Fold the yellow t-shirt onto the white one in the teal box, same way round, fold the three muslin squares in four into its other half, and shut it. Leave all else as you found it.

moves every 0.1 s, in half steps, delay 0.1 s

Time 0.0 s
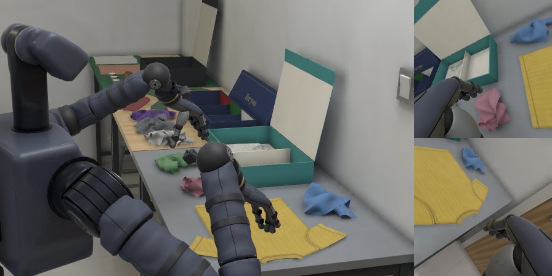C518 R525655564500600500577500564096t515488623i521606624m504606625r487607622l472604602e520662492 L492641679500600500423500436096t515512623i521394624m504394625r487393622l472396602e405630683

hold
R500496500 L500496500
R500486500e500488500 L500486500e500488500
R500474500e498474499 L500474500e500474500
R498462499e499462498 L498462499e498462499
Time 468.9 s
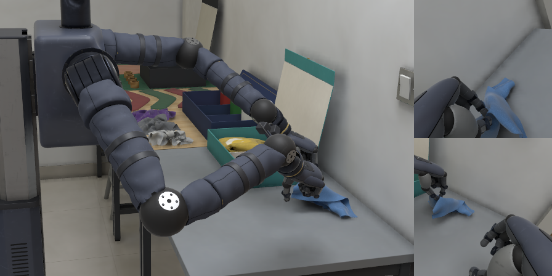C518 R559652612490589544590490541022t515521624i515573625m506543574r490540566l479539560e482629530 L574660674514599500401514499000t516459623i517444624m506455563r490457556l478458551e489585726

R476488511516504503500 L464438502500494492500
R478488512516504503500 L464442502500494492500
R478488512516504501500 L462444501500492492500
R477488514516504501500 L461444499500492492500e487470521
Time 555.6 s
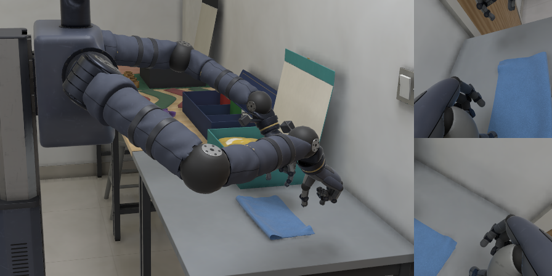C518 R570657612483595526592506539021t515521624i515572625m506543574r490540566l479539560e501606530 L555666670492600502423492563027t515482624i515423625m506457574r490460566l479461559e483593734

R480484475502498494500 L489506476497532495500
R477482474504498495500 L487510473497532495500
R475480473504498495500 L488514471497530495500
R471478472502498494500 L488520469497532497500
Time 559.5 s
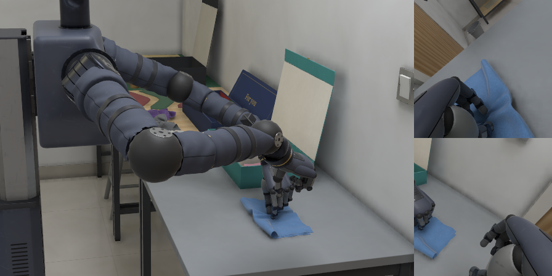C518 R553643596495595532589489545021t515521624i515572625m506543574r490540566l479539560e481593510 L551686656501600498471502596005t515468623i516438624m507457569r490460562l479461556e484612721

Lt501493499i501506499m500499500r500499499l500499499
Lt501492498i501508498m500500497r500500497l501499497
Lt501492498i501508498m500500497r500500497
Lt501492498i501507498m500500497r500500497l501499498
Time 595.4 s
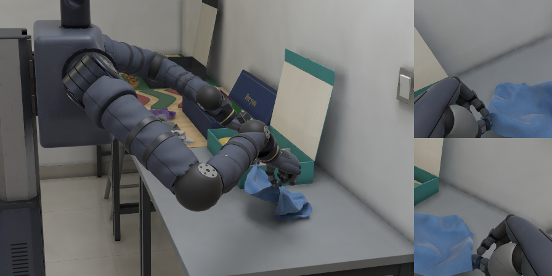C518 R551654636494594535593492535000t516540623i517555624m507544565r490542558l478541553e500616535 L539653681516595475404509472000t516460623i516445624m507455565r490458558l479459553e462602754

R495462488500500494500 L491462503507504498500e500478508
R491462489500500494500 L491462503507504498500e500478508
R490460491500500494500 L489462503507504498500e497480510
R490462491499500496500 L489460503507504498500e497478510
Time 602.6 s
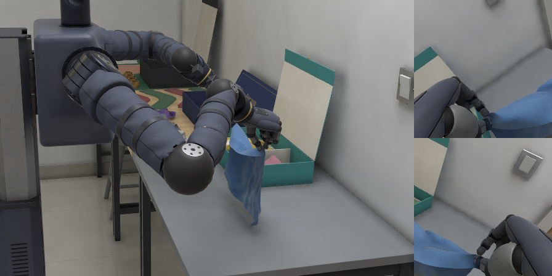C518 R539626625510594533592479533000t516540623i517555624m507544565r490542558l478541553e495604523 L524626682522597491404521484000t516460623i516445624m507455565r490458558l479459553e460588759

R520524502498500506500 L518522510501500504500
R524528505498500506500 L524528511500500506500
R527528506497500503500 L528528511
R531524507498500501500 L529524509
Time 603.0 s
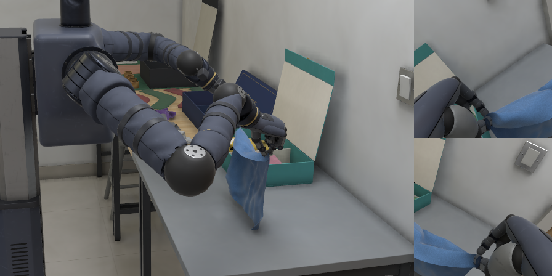C518 R543631626506595531593483533000t516540623i517555624m507544565r490542558l478541553e496606526 L528631684519598491403517483000t516460623i516445624m507455565r490458558l479459553e460590758

R533522508499500502500 L531522507499500502500
R533520510 L533522508
R534522510 L535522509e511502493
R535522509499500502500 L533522508500500500500
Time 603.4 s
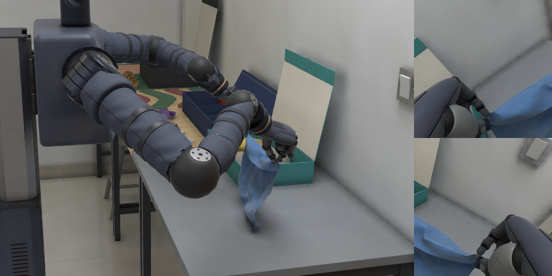C518 R550636628505595531593484533000t516540623i517555624m507544565r490542558l478541553e499609529 L535636686518598491403516483000t516460623i516445624m507455565r490458558l479459553e462591757

R533524508 L533522510499500502500
R531522509 L531522509
R529524507 L531524509
R531524507 L531524507
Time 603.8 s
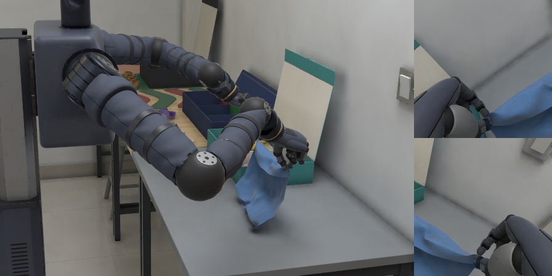C518 R557641629504595530593486533000t516540623i517555624m507544565r490542558l478541553e501611533 L542641688516598491402515484000t516460623i516445624m507455565r490458558l479459553e464593755

R531526507499502502500 L531526507499498502500
R531526507 L529526507
R531526509499500502500 L529526509
R529526509 L529526509500500500500
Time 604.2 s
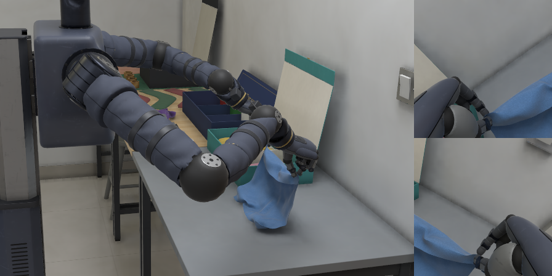C518 R564647631503595530594487533000t516540623i517555624m507544565r490542558l478541553e503613537 L548647689515598490402513483000t516460623i516445624m507455565r490458558l479459553e466596753

R529526509 L529526509
R529526507 L529526507499500502500e512506487
R527528506499500502500 L529528507e512504487
R527530506 L527528506e512506487
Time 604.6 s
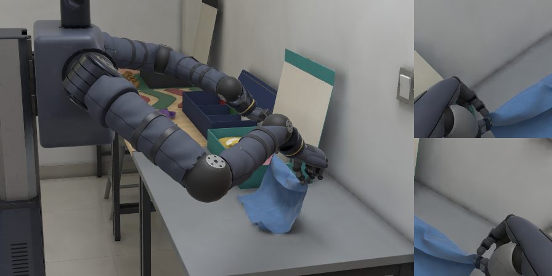C518 R570652633502595530594488533000t516540623i517555624m507544565r490542558l478541553e505615541 L555652691514598490402512483000t516460623i516445624m507455565r490458558l479459553e469597750

R525530508 L525532508
R525530508 L525530508499500502500
R523530507499500502500 L523532507
R522532504 L521530506
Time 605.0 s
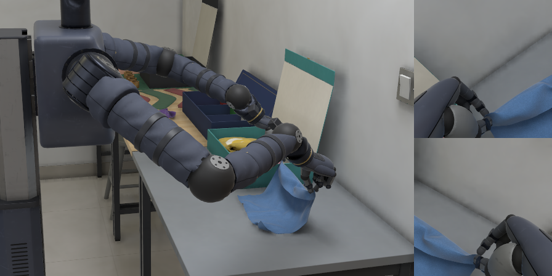C518 R576659634501596530594489533000t516540623i517555624m507544565r490542558l478541553e506617546 L560659693513599490402511483000t516460623i516445624m507455565r490458558l479459553e471600747

R518526503 L517526505500500500500
R512520502 L511520503
R506510502
L500502500500500500500
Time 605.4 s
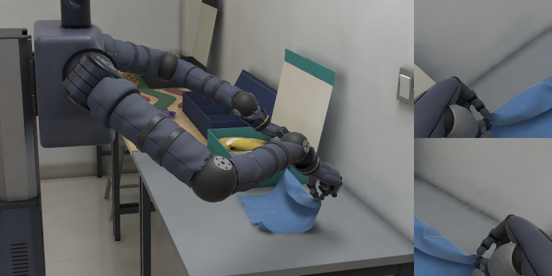C518 R579664635500596529594490534000t516540623i517555624m507544565r490542558l478541553e507618549 L564664694512599490402511483000t516460623i516445624m507455565r490458558l479459553e472602745

L500498500
hold
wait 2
R494500500499502502500 L496500499502500501500
R486500498499502504500 L490500497501500502500
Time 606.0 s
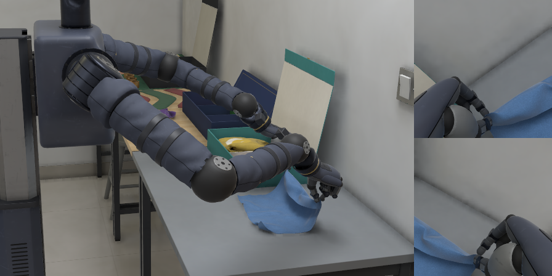C518 R579664635500596529594490533000t516540623i517555624m507544565r490542558l478541553e507618548 L564664694512599490402511483000t516460623i516445624m507455565r490458558l479459553e472602745

R478500497499502504500 L484500497503500505500
R473500498498502506500 L480500498503500505500
R471500498498502506500 L478500496503500505500
R472500496496502505500 L478502497502500507500
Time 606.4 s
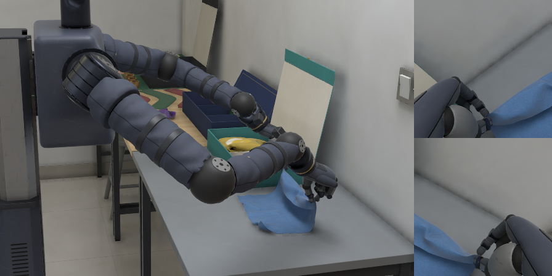C518 R574664635497596528595494532000t516540623i517555624m507544565r490542558l478541553e506618546 L560664693510599492402508483000t516460623i516445624m507455565r490458558l479459553e472602746

R474502496496504505500 L480502498504500507500
R474504496498504506500 L480502498505500506500
R474504496498502506500 L480504496503500505500
R476502497498502508500 L480504496502500507500e499492504
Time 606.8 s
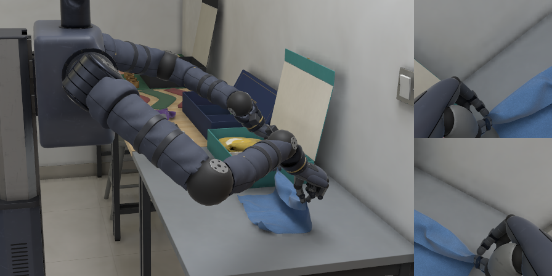C518 R569665634494596527596498529000t516540623i517555624m507544565r490542558l478541553e505619544 L556665692505600494401504483000t516460623i516445624m507455565r490458558l479459553e471601746

R476504497498502508500 L480506496504500507500e502492501
R476506497498504508500 L480506496504500507500e502496499
R478512497498504508500 L480510496504500507500e500500500
R478514497497504510500 L482512497502500507500e500500500
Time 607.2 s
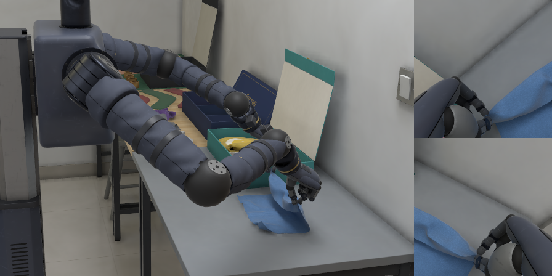C518 R563666633490596525596503527000t516540623i517555624m507544565r490542558l478541553e504619544 L551666692500600496401499483000t516460623i516445624m507455565r490458558l479459553e471600746

R478516497497504510500 L482514497502500507500
R480518498498504508500 L482514497504500507500
R480520496498504508500 L480516496504500507500
R480520496499504510500 L480518496504500507500
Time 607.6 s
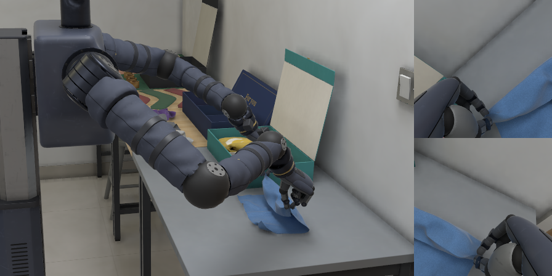C518 R559670632484596524597510524000t516540623i517555624m507544565r490542558l478541553e503620544 L547669691495600499402495483000t516460623i516445624m507455565r490458558l479459553e472601746

R480520496499504510500 L482518497503500509500
R480522496497504510500 L484518499503500509500
R482522497497504510500 L484518499502500507500
R484524497497504510500 L484520497502502507500
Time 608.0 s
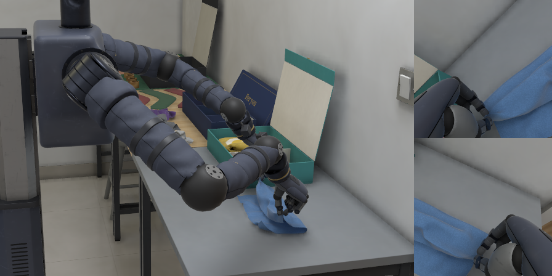C518 R554674631478595523596517521000t516540623i517555624m507544565r490542558l478541553e502621544 L543673691489599501402489483000t516460623i516445624m507455565r490458558l479459553e472602745

R484522497497502510500 L484518497504502507500
R484520497497502510500 L484518497504500507500
R480516496499504510500 L487516496502500507500
R476514497500504508500 L489516497502500507500
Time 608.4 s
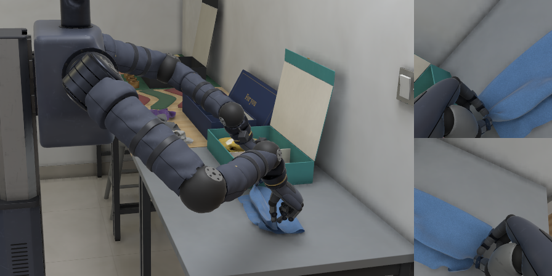C518 R551679631472593522595524518000t516540623i517555624m507544565r490542558l478541553e501623544 L540677690484599504403484483000t516460623i516445624m507455565r490458558l479459553e472604744

R474510496498502506500 L489514497503500505500
R475508494499502502500 L490512497503500503500
R485508495502502494500 L496514499502500499500
R494512498502502488500 L502516501501500496500
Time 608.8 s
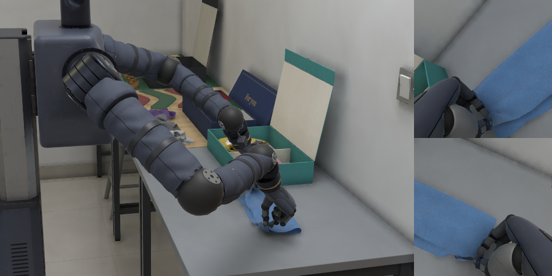C518 R545681630470593523595527516000t516540623i517555624m507544565r490542558l478541553e499624542 L538680690481598505403482483000t516460623i516445624m507455565r490458558l479459553e473605743

R502512501502500486500 L506516502502502494500
R505510504502500488500 L508514502502502494500e501502498
R504508501502500494500 L504510501501500496500
L502502501
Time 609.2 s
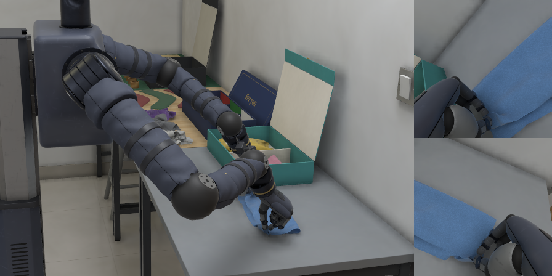C518 R546684630478595524597518516000t516540623i517555624m507544565r490542558l478541553e498625541 L539683690484599507402486484000t516460623i516445624m507455565r490458558l479459553e473606742

hold
hold
R500494500 L500496500499500502500
R502488501499500502500 L499490502499500504500
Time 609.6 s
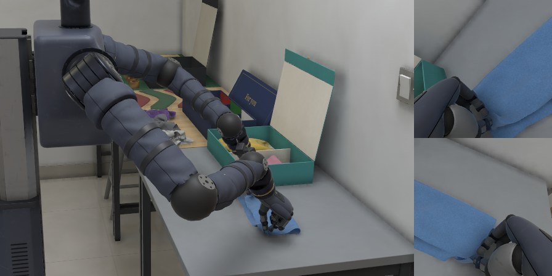C518 R546684630478595524597518516000t516540623i517555624m507544565r490542558l478541553e498625541 L539683690484598507403485483000t516460623i516445624m507455565r490458558l479459553e473606742

R504482501498500506500e505498504 L501484502498500508500
R502478501500500508500 L501480502497500510500
R502476501500500508500 L502476501497500510500
R501476498498498508500 L502476501498500512500
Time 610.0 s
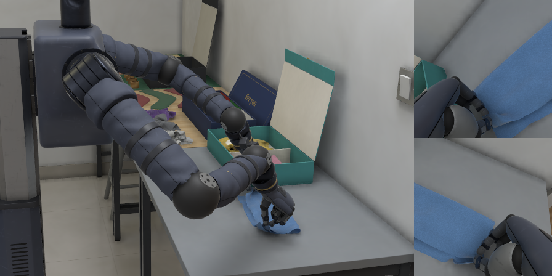C518 R547679630474594524596523516000t516540623i517555624m507544565r490542558l478541553e499624542 L539679690478597505404479484000t516460623i516445624m507455565r490458558l479459553e474603743

R498478499497498510500 L499478502498500512500
R496478499499500510500 L496478501498500512500
R497482497500500508500 L494482500497500510500
R497486497498500506500 L496486499498500508500
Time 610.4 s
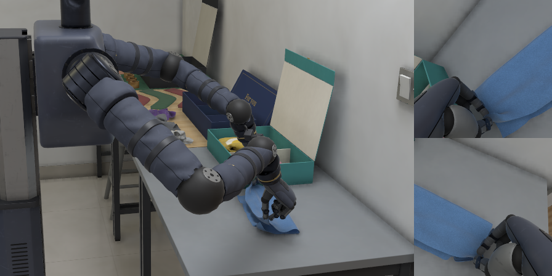C518 R546675630468592523594529517000t516540623i517555624m507544565r490542558l478541553e501622542 L538675691470595503406471484000t516460623i516445624m507455565r490458558l479459553e475601742

R498494499499500504500
hold
R500500500
hold
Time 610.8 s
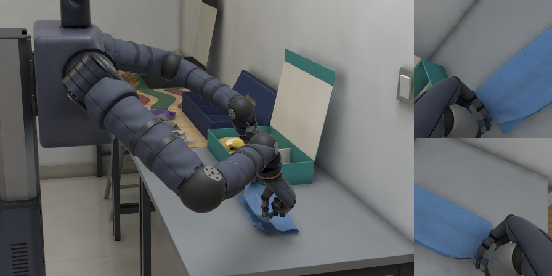C518 R545674629466591522594531516000t516540623i517555624m507544565r490542558l478541553e501621542 L538674690468595503406469484000t516460623i516445624m507455565r490458558l479459553e475601742

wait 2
R498504499 L498502499
R498508499501500498500 L498508499501500498500
R498512499501502496500 L498512501501500496500
R498516499501502496500 L498516501501500496500
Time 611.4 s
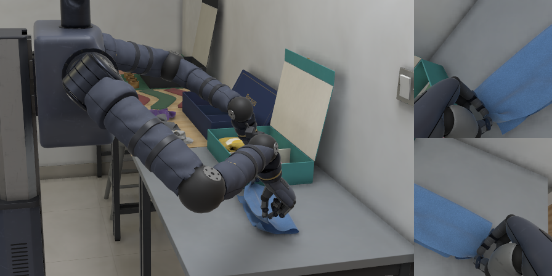C518 R545675629467592522594530516000t516540623i517555624m507544565r490542558l478541553e501622542 L538675690469595503406470484000t516460623i516445624m507455565r490458558l479459553e475601742

R499518498499500496500 L498516499502500494500
R500516500500500494500 L500516500502500494500
R504514501502500494500 L504516501502500494500e501502498
R506514502502500494500 L508514502500500492500
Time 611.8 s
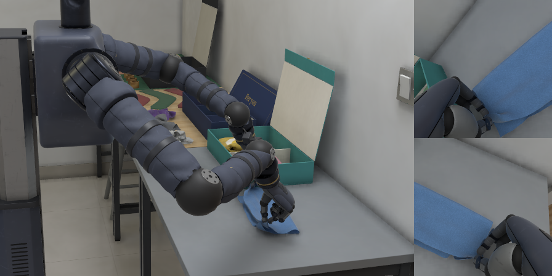C518 R545679629471593523595526516000t516540623i517555624m507544565r490542558l478541553e499623542 L538679691473596504405474484000t516460623i516445624m507455565r490458558l479459553e474603742

R508514502502500494500 L510512503501500490500
R508514502500500494500 L510514503502500492500
R510514503500500492500 L510514503503500490500
R510514503502500492500 L508514500501500490500
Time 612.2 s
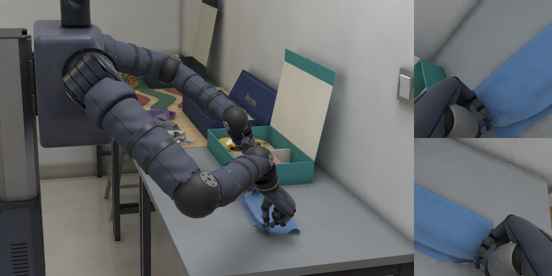C518 R547682630475594523596522516000t516540623i517555624m507544565r490542558l478541553e499625542 L540682691478597506403480484000t516460623i516445624m507455565r490458558l479459553e474604742

R506512502502500492500 L506510500501500490500
R503508503 L506506502500500492500
hold
hold
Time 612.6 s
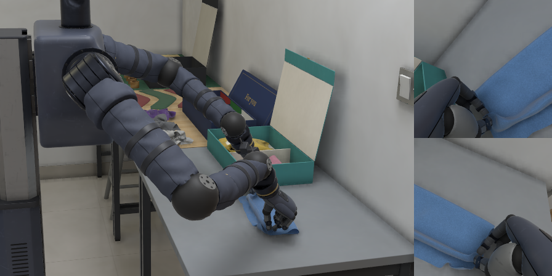C518 R549684630479595524597518517000t516540623i517555624m507544565r490542558l478541553e498626543 L542684691485599506402486483000t516460623i516445624m507455565r490458558l479459553e473606742

L500502500
hold
R500500500501500498500 Lm500500501
R500500500500500494500t499500500i500499500m499500502r500500502l501500501 L498500499501500498500t499501500i500501500m500500502r500500502l500500501
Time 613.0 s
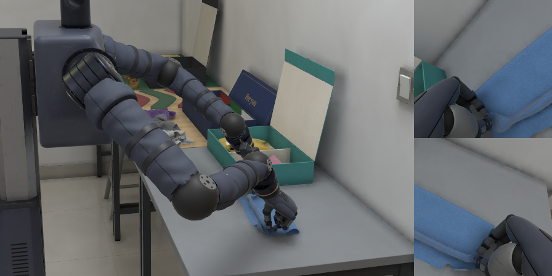C518 R549684631479595524597518517000t516540623i517555624m507544565r490542558l478541553e498626543 L542684691485599506402486483000t516460623i516445624m507455565r490458558l479459553e473606742

R498500499500500492500t499495501i499504501m499500505l500500502 L498500499502500494500t499506501i499496501m500501506l500501504
R496500499503500490500t499485501i498514501m500500508r500498506l500499503 L498500499502498492500t499515501i499487501m500501504r500500505l500501503
R497500497503500490500 L496500499502498492500t500514501i499487501m500502505r500501503
R496500499501500490500t500490500i499509500m500499504r500499505l500500502 L496500499502500492500m500501504r500500502l500500502
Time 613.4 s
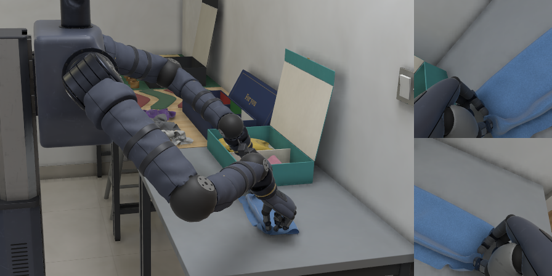C518 R549684630485595525598511517008t515531624i515564625m506544571r490541563l478540555e496626541 L542684691489599507402490482008t515469624i516437625m507456570r490458562l478460556e472607742

R496500499501500490500m500500502l500500502 L496502499500500492500t500504500r499500502
R492502500501500490500 L494502498500500492500
R490502499502500488500t500497500i500503500 L492500498500500492500t500503500i500497500m499499501r500500502l500500502
R490500497502500488500t500493500i500507500l501500501 L492500498503500490500t500507500i500493500
